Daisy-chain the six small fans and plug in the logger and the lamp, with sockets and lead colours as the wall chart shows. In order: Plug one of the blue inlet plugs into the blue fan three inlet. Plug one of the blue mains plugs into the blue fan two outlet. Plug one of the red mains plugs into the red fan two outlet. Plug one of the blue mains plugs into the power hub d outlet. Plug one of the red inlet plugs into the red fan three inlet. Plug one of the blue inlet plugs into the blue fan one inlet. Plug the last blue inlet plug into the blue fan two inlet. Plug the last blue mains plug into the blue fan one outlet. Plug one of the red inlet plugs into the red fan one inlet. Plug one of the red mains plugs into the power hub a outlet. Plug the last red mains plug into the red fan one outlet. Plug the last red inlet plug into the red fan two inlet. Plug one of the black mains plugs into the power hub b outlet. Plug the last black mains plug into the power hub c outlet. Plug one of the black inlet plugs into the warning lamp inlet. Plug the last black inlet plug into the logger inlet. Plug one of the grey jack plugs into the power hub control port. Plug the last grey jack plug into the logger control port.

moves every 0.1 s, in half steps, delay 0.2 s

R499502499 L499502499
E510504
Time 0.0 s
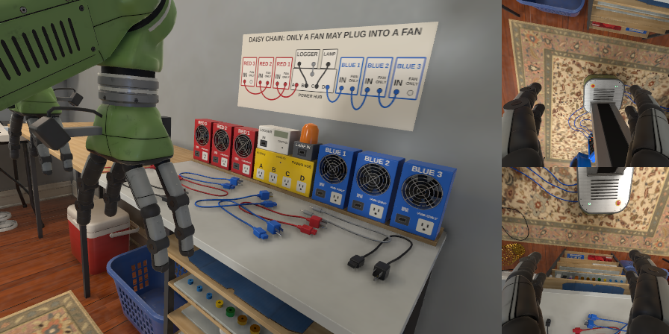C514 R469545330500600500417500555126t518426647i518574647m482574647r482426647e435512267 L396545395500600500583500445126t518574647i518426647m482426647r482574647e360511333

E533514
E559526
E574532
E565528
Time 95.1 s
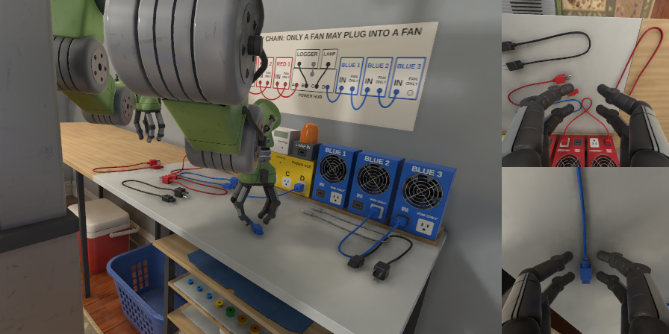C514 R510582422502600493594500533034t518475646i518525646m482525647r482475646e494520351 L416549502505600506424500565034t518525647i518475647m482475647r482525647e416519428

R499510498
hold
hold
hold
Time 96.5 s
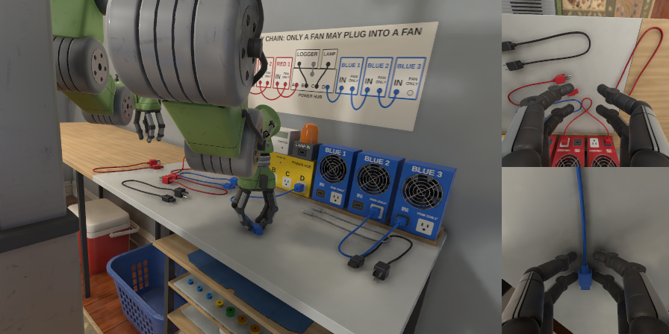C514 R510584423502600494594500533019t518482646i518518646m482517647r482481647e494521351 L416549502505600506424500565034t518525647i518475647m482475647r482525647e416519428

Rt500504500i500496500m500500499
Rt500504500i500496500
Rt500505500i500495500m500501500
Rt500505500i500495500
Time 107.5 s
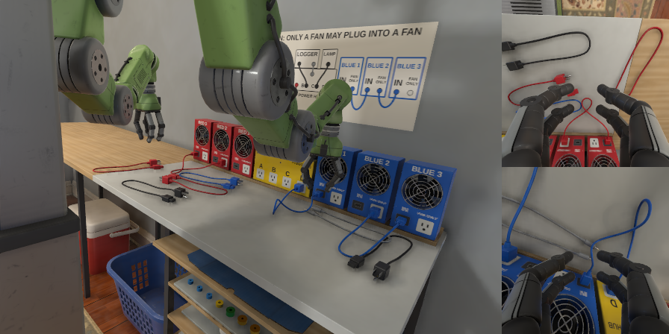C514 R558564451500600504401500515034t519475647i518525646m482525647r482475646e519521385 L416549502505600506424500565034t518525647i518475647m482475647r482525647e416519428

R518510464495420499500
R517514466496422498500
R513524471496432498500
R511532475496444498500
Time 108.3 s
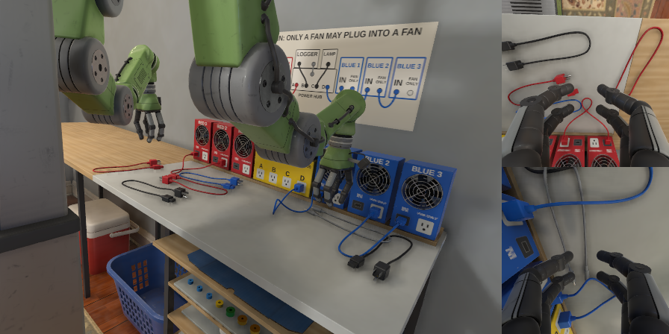C514 R564571441500600500423500437034t519475647i518525646m482525647r482475646e519522379 L416549502505600506424500565034t518525647i518475647m482475647r482525647e416519428

R499504498500500500500
hold
hold
hold
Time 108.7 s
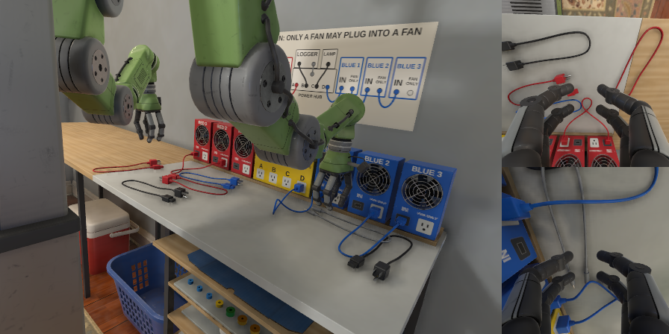C514 R564572441500600500423500437034t519475647i518525646m482525647r482475646e519523379 L416549502505600506424500565034t518525647i518475647m482475647r482525647e416519428

R499514498
R500528500
R500542500
R498548501
R497544499
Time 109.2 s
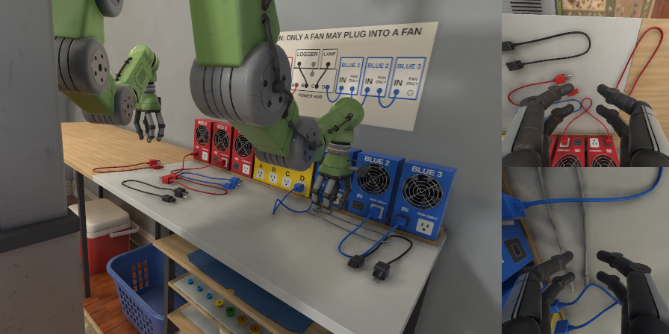C514 R564577441500600500423500437034t519475647i518525646m482525647r482475646e519524379 L416549502505600507424500565034t518525647i518475647m482475647r482525647e416519428

R499536498
R499520498
hold
hold
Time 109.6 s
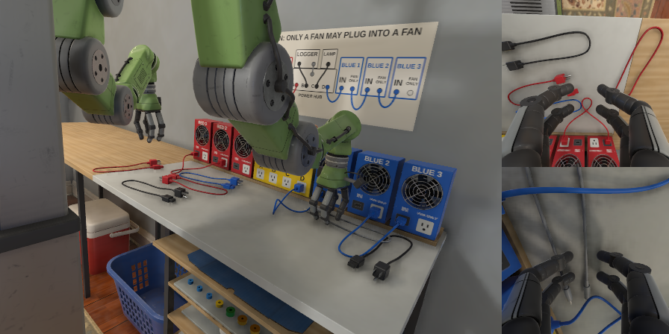C514 R563584441500600500423500437034t519475647i518525646m482525646r482475646e519526379 L416549502505600507424500565034t518525647i518475647m482475647r482525647e416519428

hold
Rt500503500i500498500m500498500r500502500
Rt500505500i500496500m500496500r500505500
Rt500505500i500496500
Rt500505500i500496500m500496500r500504500
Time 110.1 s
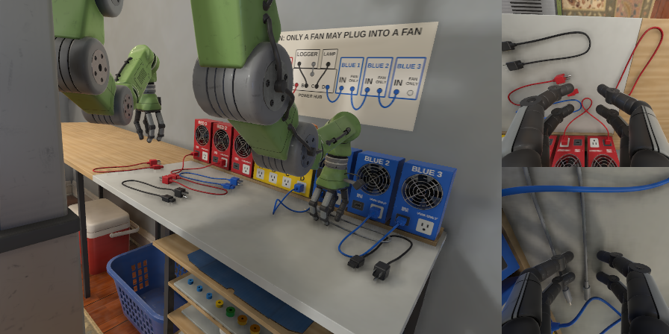C514 R563584441500600500423500437030t519478647i518524646m482524646r482477646e518526378 L416549502505600506424500565034t518525647i518475647m482475647r482525647e416519428

Rt500505500i500496500m500496500r500505500
Rt500505500i500496500m500496500
Rt500505500i500496500m500496500r500504500
Rt500505500i500496500m500496500r500504500
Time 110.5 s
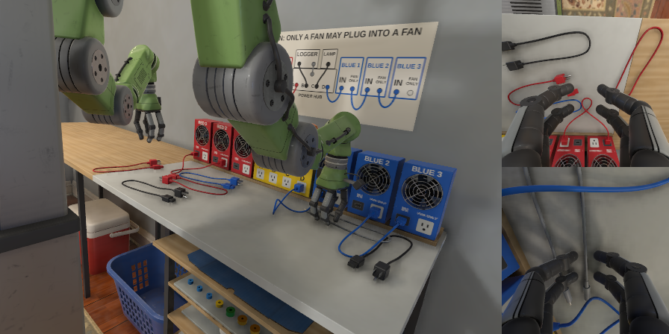C514 R563584442500600500423500437019t519484647i518519646m482519646r482482646e518526378 L416549502505600506424500565034t518525647i518475647m482475647r482525647e416519428

Rt500505500i500496500m500496500r500504500
Rt500505500i500496500m500496500r500504500
Rt500505500i500496500m500496500r500504500
Rt500505500i500496500m500496500r500504500
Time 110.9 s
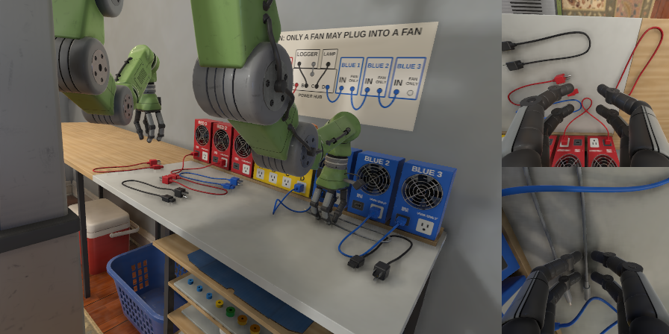C514 R563584442500600500423500437008t519490647i518514646m482515646r482486646e518526378 L416549502505600506424500565034t518525647i518475647m482475647r482525647e416519428

Rt500505500i500496500m500496500r500505500
Rt500505500i500495500m500496500r500505500
Rt500505500i500495500m500496500r500505500
Rt500505500i500495500m500495500r500505500
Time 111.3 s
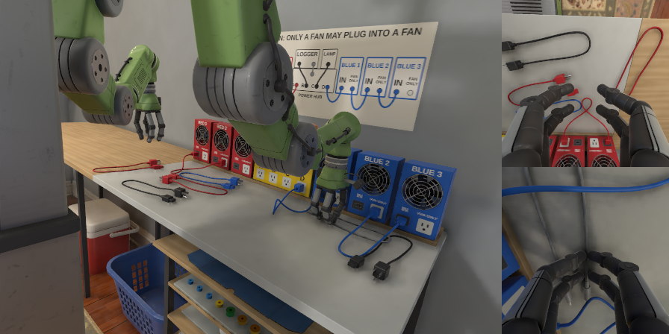C514 R563584442500600500423500437000t519495647i518511647m482510646r482491646e518526378 L416549502505600506424500565034t518525647i518475647m482475647r482525647e416519428

Ri500494499m500495500r500505500
Ri500492499m500494500r500506500
Rm500493499r500507499
Ri500496498m500492498
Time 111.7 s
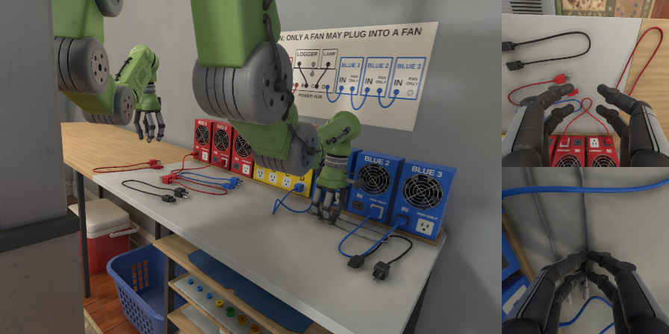C514 R563583442501600500423500437000t519496648i518510648m482509648r482493648e518526379 L416549502505600507424500565034t518525647i518475647m482475647r482525647e416519428

Rt500506497i500492497m500492497r500508497
Rt500511495i500485493m500485493r500515493
Rt500515492i500478489m500479489r500521488
Rt500516491i500477488m500477488r500523487
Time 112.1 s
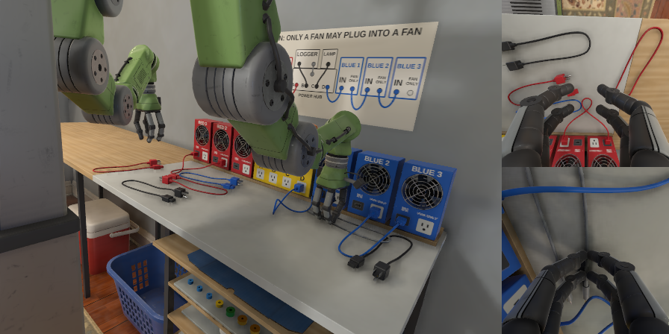C514 R563583442500600500423500437000t519497648i518509648m482509648r482494649e518526379 L416549502505600507424500565034t518525647i518475647m482475647r482525647e416519428

R502506496
R505504490
R512504481
R518504473t500515492
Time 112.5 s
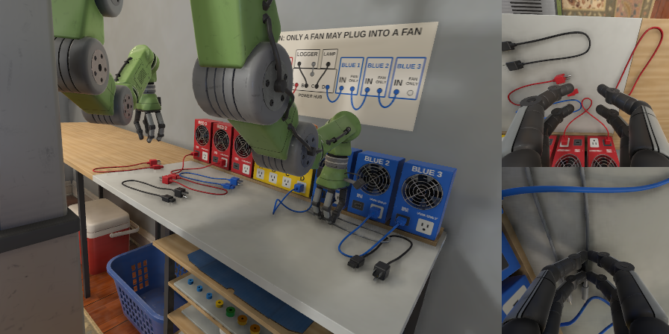C514 R564584441500600500423500437000t519498647i518508648m482507648r482495647e519526378 L416549503505600506424500565034t518525647i518475647m482475647r482525647e416519428

R523502465
R520500453500498500500
R511500444500492500500
R499500444500474500500
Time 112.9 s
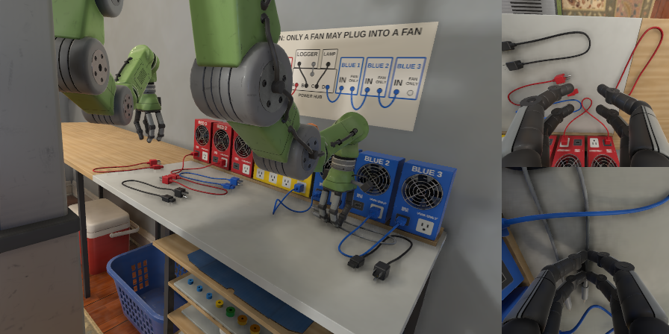C514 R568583435500600500423500436000t519498647i518509648m482507648r482495647e519527374 L416549503505600506424500565034t518525647i518475647m482475647r482525647e416519428

R487498452500454500500
R478498460500442500500
R475500466498438501500
R474502472497436499500
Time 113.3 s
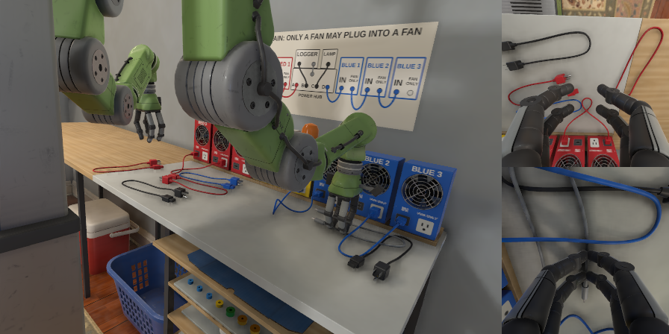C514 R566583425500600501443501418000t519498647i518509648m482507648r482495647e515530367 L416549502505600506424500565034t518525647i518475647m482475647r482525647e416519428

R473502474500434500500
R469504476500434500500
R469502476500436500500
R467502476498436501500
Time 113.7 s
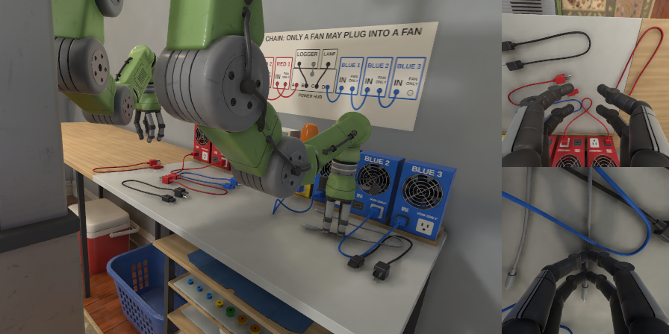C514 R560583419501600500486501401000t519498647i518509648m482507648r482495647e509530361 L416549502505600506424500565034t518525647i518475647m482475647r482525647e416519428

R464502475498436501500
R462502476498440501500
R462502476500448500500
R470504478500462500500r500521489
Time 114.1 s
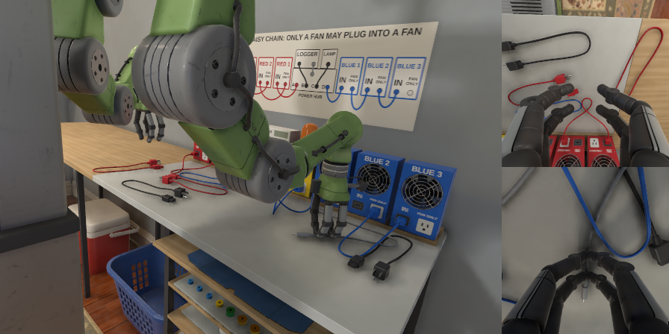C514 R553583415500600500531500405000t519498647i518509648m482507648r482495647e504531355 L416549502505600506424500565034t518525647i518475647m482475647r482525647e416519428

R479504485500476500500
R490502492
hold
hold
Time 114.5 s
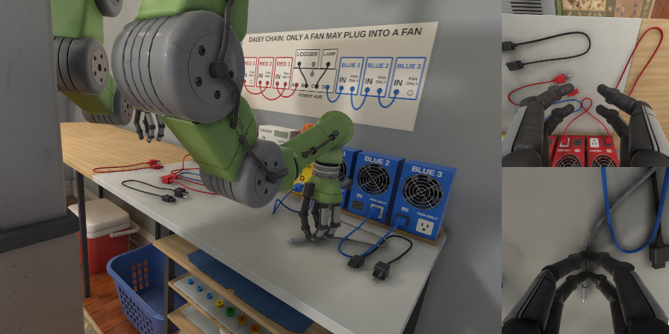C514 R548583412501600500549500413000t519498647i518509648m482507648r482496647e500531351 L416549502505600507424500565034t518525647i518475647m482475647r482525647e416519428

hold
R489502502500502500500
R477502509500506500500
R459504518500516500500
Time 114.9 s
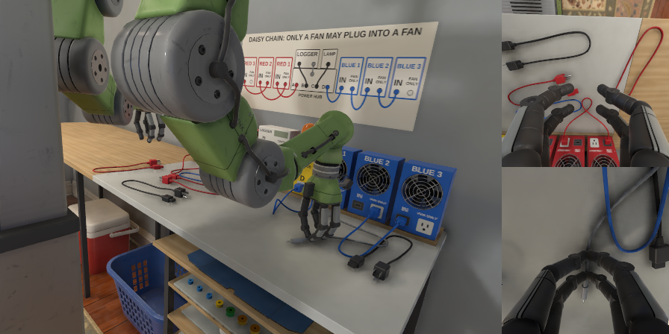C514 R548583412501600500548500412000t519498647i518509648m482507648r482496647e500531351 L416549502505600506424500565034t518525647i518475647m482475647r482525647e416519428

R446502523501524502500
R436502525501532502500
R429502526501538502500
R427502523500540500500
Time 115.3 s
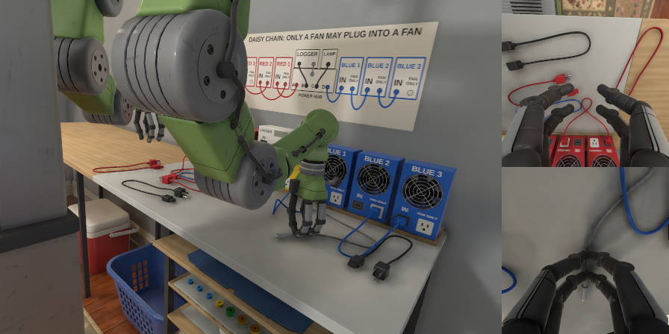C514 R538583416500600500534500406000t519498647i518509648m482507648r482496647e498532351 L416549502505600507424500565034t518525647i518475647m482475647r482525647e416519428

R426502521500542500500
R425504515501544502500
R425502515501544502500
R424504513501544502500
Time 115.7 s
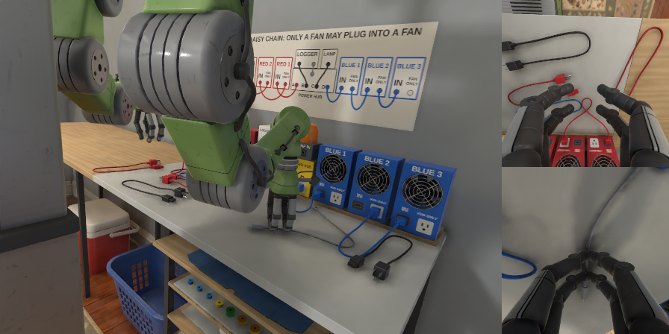C514 R522583421501600500504500400000t519498647i518509648m482507648r482496647e495533350 L416549502505600506424500565034t518525647i518475647m482475647r482525647e416519428

R424502513501544502500
R422502510501544502500
R421502508501542502500
R419504502501538502500
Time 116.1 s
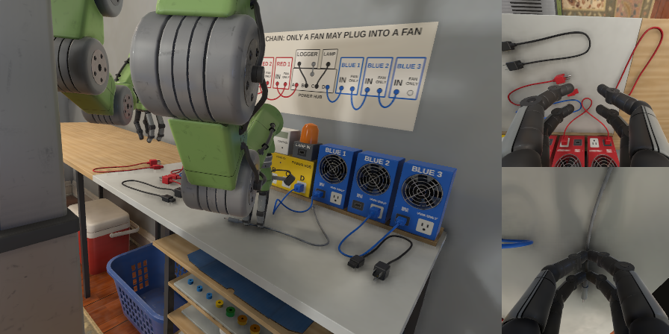C514 R507583424501600500473500404000t519498647i518509648m482507648r482495647e493535349 L416549502505600506424500565034t518525647i518475647m482475647r482525647e416519428

R421506496501534502500
R429504494501528502500
R439506495501522502500
R456506496501512502500
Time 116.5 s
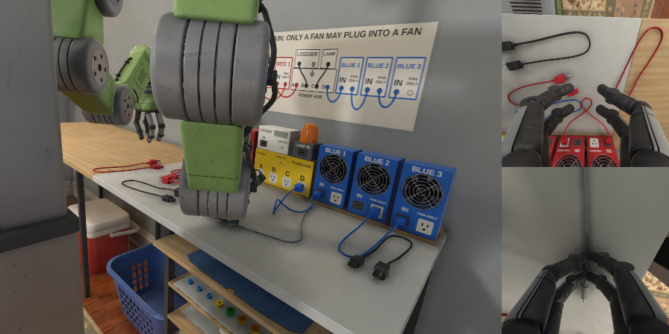C514 R490583424501600500451500413000t519498647i518508648m482507648r482495648e492536348 L416549502505600506424500565034t518525647i518475647m482475647r482525647e416519428

R471508499
R486506499
R493506497
hold
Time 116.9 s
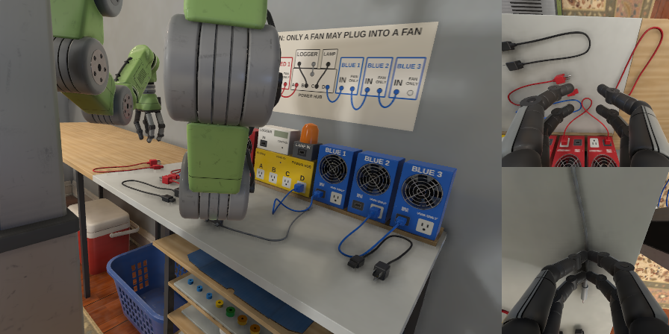C514 R484584424501600500446501416000t519498647i518508648m482507648r482495648e491537349 L416549502505600506424500565034t518525647i518475647m482475647r482525647e416519428

hold
Rt500514492i500478489m500479489
Rt500505496i500487493m500489493r500511493
Rt500488499i500505498m500507498r500492498
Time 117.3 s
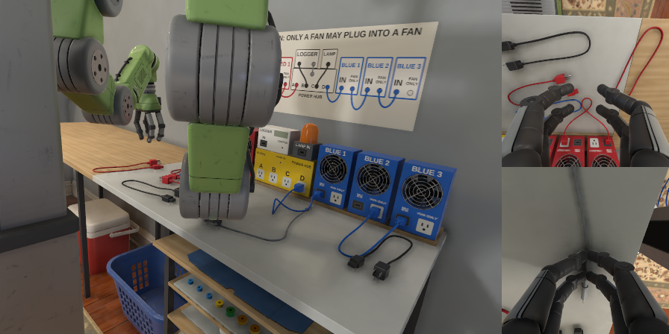C514 R483584424500600500446501416000t519498647i518508648m482507648r482495648e491537349 L416549502505600506424500565034t518525647i518475647m482475647r482525647e416519428

Rt500478499i500518499m500519499r500478499
Rt500479500i500522500m500522500r500476500
R502504499500502500500t500482500
R501504497t500492500i500511500m500512500r500492500
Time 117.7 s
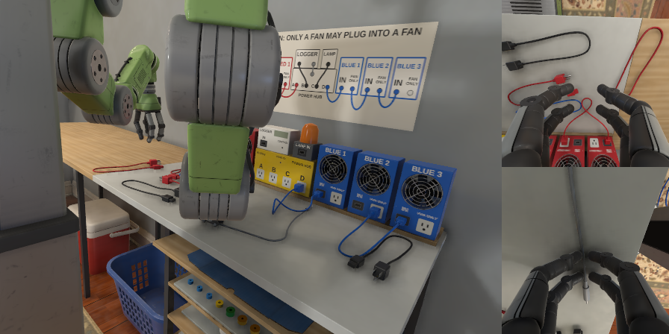C514 R483584424500600500446500416024t519480646i518520646m482520646r482480646e491537348 L416549503505600506424500565034t518525647i518475647m482475647r482525647e416519428

R501504497500500500500i500507500m500507500
Rm500505500
hold
hold
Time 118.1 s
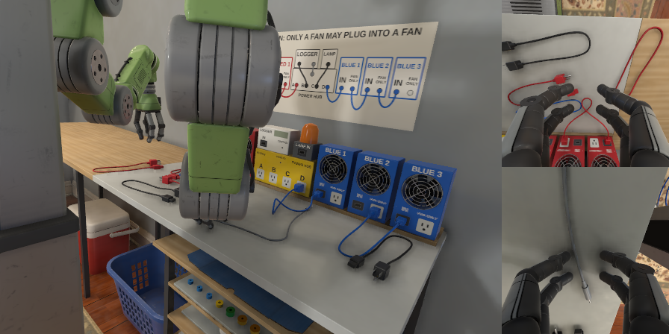C514 R483584424500600500446500416043t519472646i518531646m482531646r482472646e491537349 L416549502505600506424500565034t518525647i518475647m482475647r482525647e416519428

Ri500501500m500500501
Ri500500501
Ri500499500m500499500
Ri500497500m500498500
Ri500497500m500498500
Ri500497500m500497500
Ri500497500
R502502499m500497500
R503494501
R504482502m500498500
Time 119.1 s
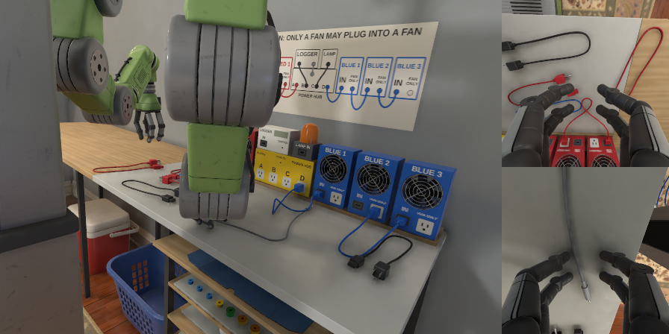C514 R483584424500600500446500416040t519472646i518528646m482529646r482472646e491537349 L416549502505600506424500565034t518525647i518475647m482475647r482525647e416519428

R506464506i500501500
R510450508m500501500
R511440510m500501500
R512436512
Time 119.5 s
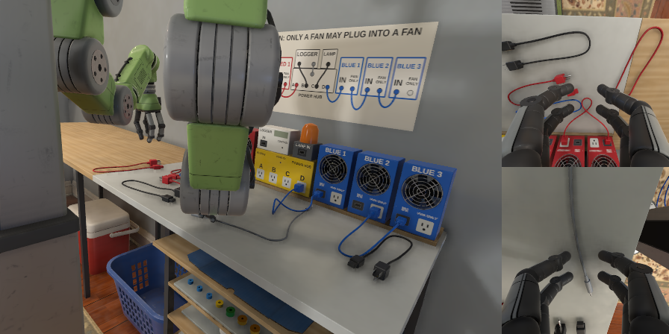C514 R485577425500600500446500416040t519472646i518528646m482527646r482472646e491535351 L416549503505600506424500565034t518525647i518475647m482475647r482525647e416519428

R508450509
R505470504
R503486501e500476504
Re501480502
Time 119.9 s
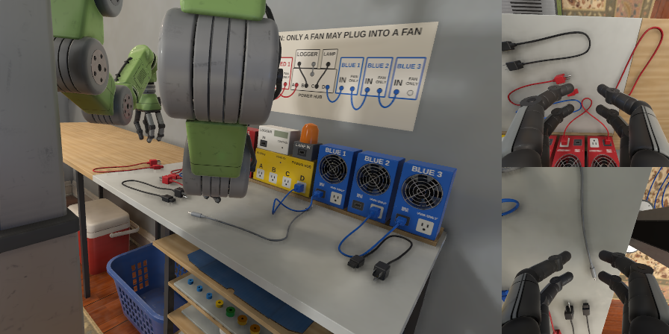C514 R486566428500600500446500416040t519472646i518528646m482528646r482472646e491530354 L416549503505600506424500565034t518525647i518475647m482475647r482525647e416519428

hold
R501504497
hold
hold
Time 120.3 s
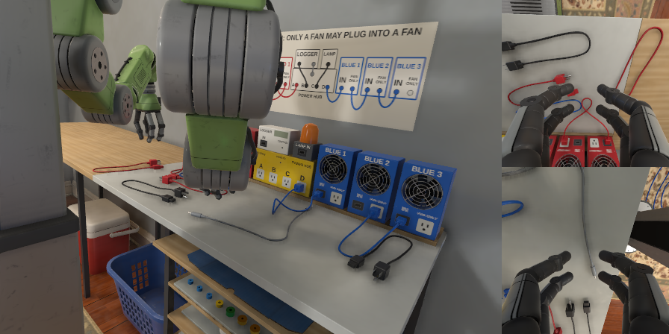C514 R487565428500600500446500416040t519472646i518528646m482528646r482472646e491528354 L416549503505600506424500565034t518525647i518475647m482475647r482525647e416519428

hold
R508498498500504500500t500505500i500495500m500495500r500505500
R518492499500510500500
R535484500500522500500
R552478501500534500500i500499500m500499500r500501500
R569478503500548500500t500506499i500491498m500491498r500509498
